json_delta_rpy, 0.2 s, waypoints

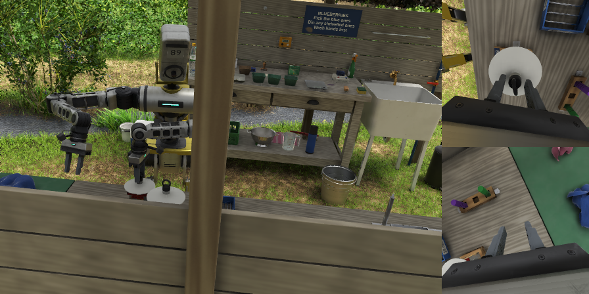R 451 -371 193, 38 -14 -91, -34 -94 0, 40. L 414 -111 152, 0 0 -100, 96 -28 0, 40. Base. Camera 1856 70 1012, -89 9 -44, 7 99 8

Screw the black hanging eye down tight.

{"right": {"position": {"x": 0.0, "y": 0.2, "z": -0.2}}, "left": {"position": {"x": 0.0, "y": 0.0, "z": -1.0}, "rotation": {"roll": 0.0, "pitch": 0.0, "yaw": 4.5}, "grip": 0.12}}
